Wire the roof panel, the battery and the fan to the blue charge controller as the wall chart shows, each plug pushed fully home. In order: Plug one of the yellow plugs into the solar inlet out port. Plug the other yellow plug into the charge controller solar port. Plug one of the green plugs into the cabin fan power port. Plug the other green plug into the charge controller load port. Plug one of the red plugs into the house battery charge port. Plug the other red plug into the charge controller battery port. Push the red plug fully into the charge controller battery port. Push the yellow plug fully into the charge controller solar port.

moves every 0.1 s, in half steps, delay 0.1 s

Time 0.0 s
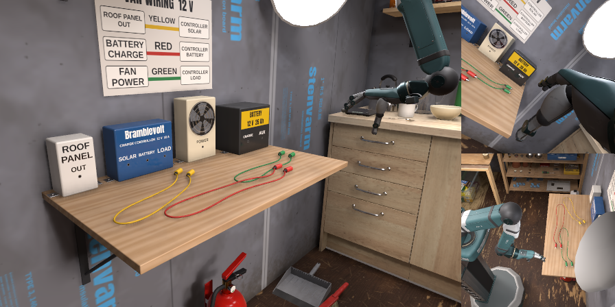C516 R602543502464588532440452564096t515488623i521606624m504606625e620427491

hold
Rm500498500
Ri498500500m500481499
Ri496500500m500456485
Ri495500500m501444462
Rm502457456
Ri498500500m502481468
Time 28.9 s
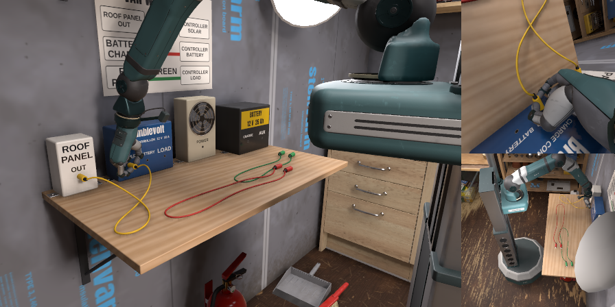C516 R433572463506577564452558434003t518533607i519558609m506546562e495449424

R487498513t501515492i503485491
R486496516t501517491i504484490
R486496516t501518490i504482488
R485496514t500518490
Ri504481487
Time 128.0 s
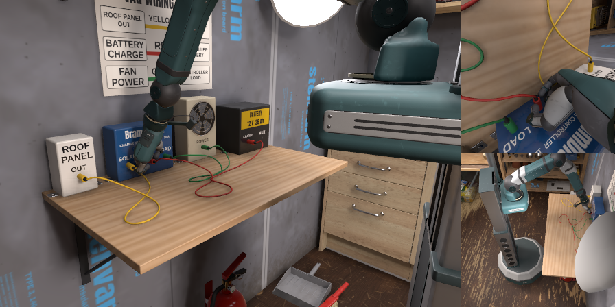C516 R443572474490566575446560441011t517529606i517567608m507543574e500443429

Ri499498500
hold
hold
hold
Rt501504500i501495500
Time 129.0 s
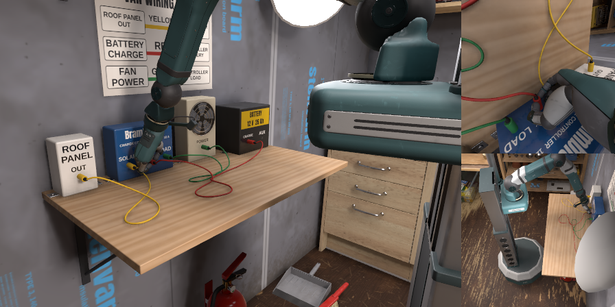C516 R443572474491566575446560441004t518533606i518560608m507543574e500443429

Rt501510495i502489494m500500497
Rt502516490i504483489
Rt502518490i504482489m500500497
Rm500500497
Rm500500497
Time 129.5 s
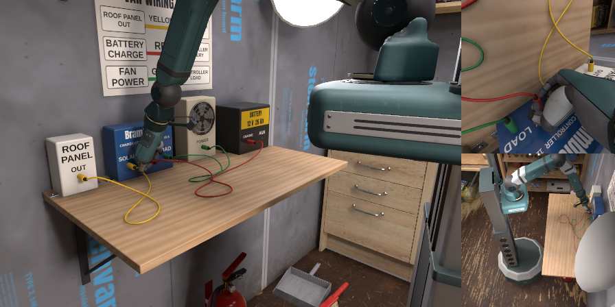C516 R443572474491566575446560441002t518534606i518559608m507543571e500444429

R499498503t502518489i504481488m500500497
R498498504500500500500m500500497
R497498507
R495498508m500500497
R492498510
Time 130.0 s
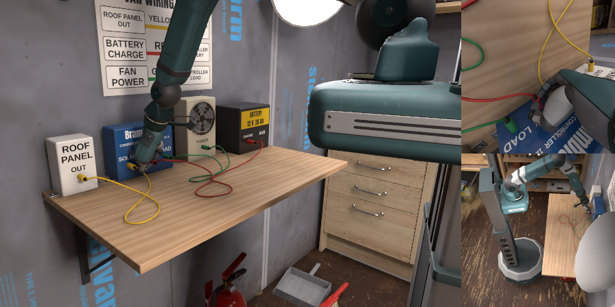C516 R443572474491566575446560441002t518534606i519559608m507543567e500444429

R489498512
R488498515m500501498
R487496518
R486496519
R486496519
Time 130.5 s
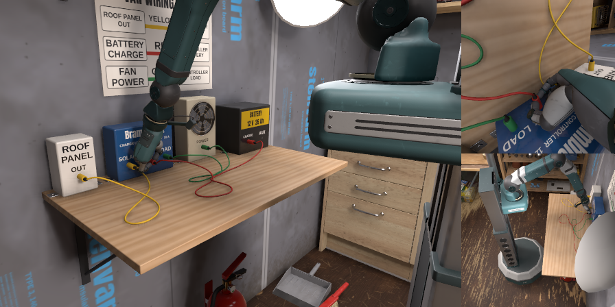C516 R443572475491566575447560441003t520534606i519559608m507544564e500444429

hold
hold
hold
hold
R490498514
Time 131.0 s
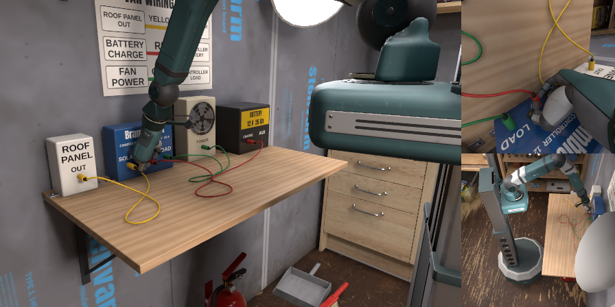C516 R442572475490565575447561440002t520534606i519559608m507544563e500445429

hold
hold
hold
hold
R490496514
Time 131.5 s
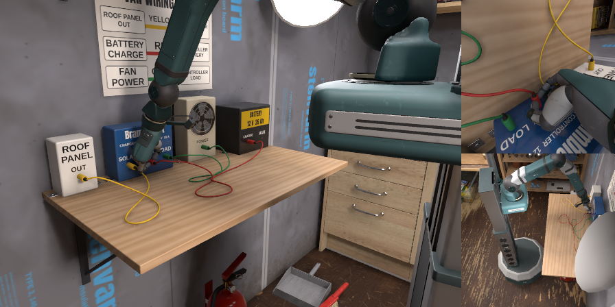C516 R442572475490565575447561440003t520534606i519559608m507544563e500445429

hold
R489496512
hold
R488496515
hold
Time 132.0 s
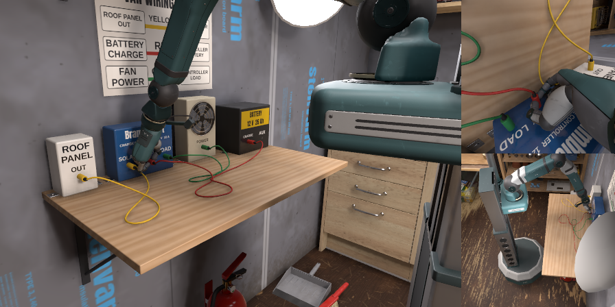C516 R442572475490566575447560440003t521534606i519559608m507544563e500445429

R487496518
hold
hold
hold
R493496514501502502500t499517490i503483489
R495496510t497509495i501492494m500500504
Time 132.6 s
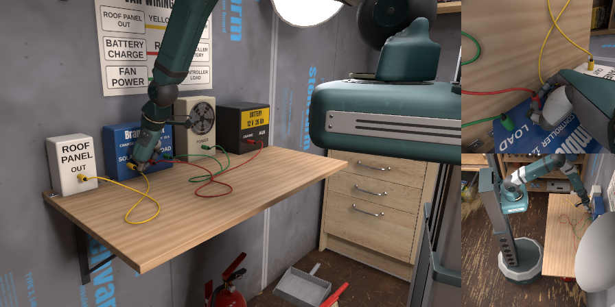C516 R441572475490566575448561440003t521534606i519559608m507544563e500445429

R496496509t496499500i499502498m499499509
R496496512t497495500i499506499m499500508
R496498509t497494500i499507500m500500506
R497498507i499506501m500500503
R500498504t499498500m500500503
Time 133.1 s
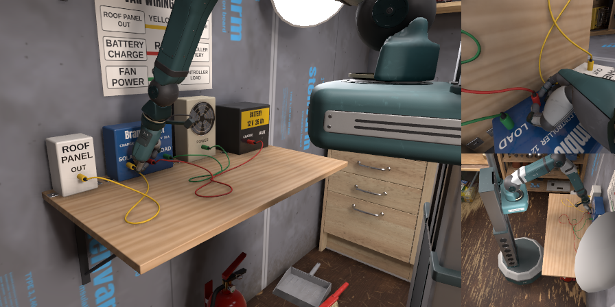C516 R441571475490565575448561440010t518529606i518565607m506544572e500444429

R504500502i499502500
R507502500m500500501
R511504498i498500500
R510504496
R510504496i499499500
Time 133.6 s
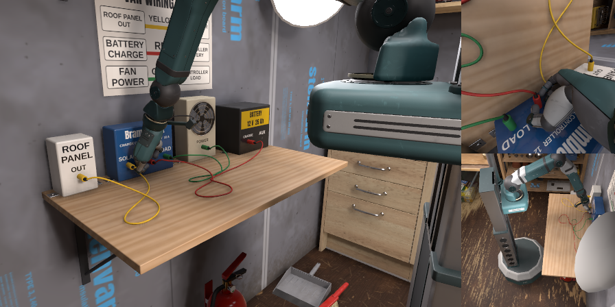C516 R443572475490565575447560441012t517528606i517567608m506544574e500444429

Ri500498500
hold
R500500500
hold
Rt501505500i501495500
R499500498500502500500
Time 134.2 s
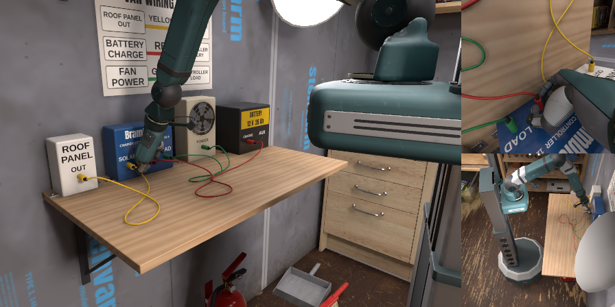C516 R444572474490565575447560441011t517528606i517565608m506543574e500443429

R498498497498502501500i501495500
Rt500502500i500495500
Ri500495500
R498500501t500500499i500497498
Rt501507495i502491494m500500497
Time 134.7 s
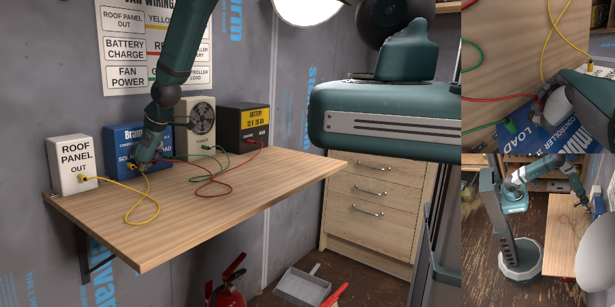C516 R443572474491566575446560441004t518532607i518559609m506543574e500443429

Rt501515491i503486490
Rt502517491i504484490m500500497
Rt501518490i503482489m500500497
Rm500500497
Rt501515492i503485491m500500497
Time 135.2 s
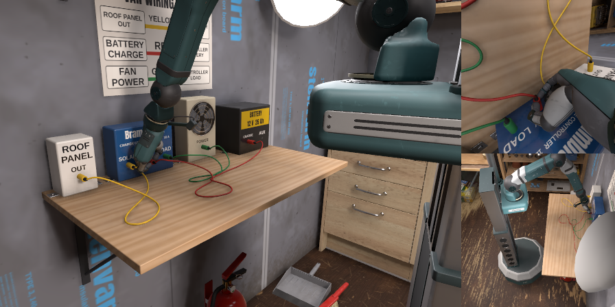C516 R443572474491566575446560441003t518533606i519558608m506544570e500443429

Rt500511495i501489494m500500497
Rt500508496i501491495m500500497
Rm500500497
R498500504t500510495i502489494m500500497
R496500505t501512493i503487492m500500497
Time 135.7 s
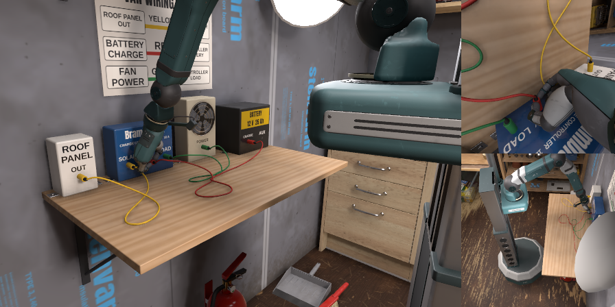C516 R443572474491566575446560441003t518533607i519558608m506544566e500443429

R494500509t501514492i503486491m500501498
R489498512500500500500t501516491i503484490
R488498515t501517490i504482489m500501499
R486498516t501519489i504481488
R486498516
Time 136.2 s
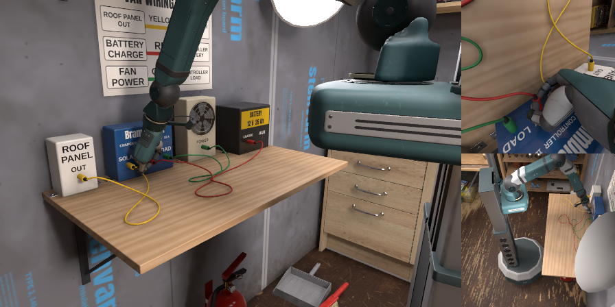C516 R443572474491566575446560441003t520533606i519558608m506545563e500444429

R486496516
hold
R490496511
hold
hold
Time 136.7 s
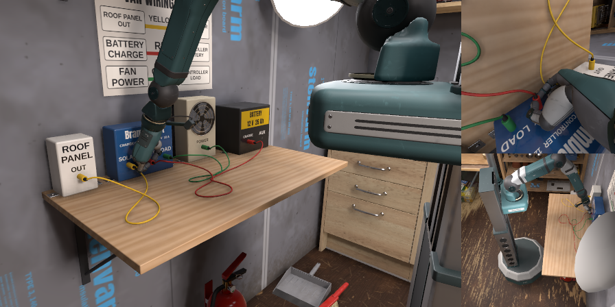C516 R442572475491566575447560441003t521534606i518558608m506545562e500445429

R496496505
R499496503t499513494i503487492m500500503
R501496502t497503498i500498497m500499506
Rt497496501i500506499m500499510
R499496503t497494502i500507499m500499509
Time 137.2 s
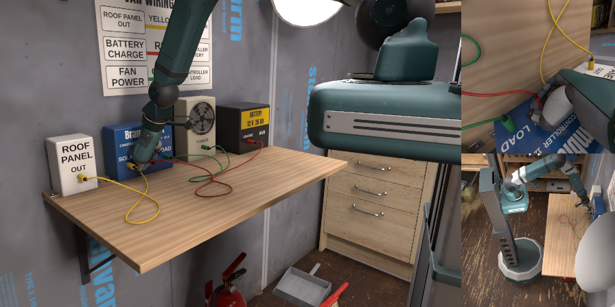C516 R442572475491566575446560441003t519534606i518560608m506544568e500444429

R498498501t497493502i499507500
R502498496496502498500t499497500
R507500493494506494500i499503500
R511500491490510492500
R512502490487512491500t500501499
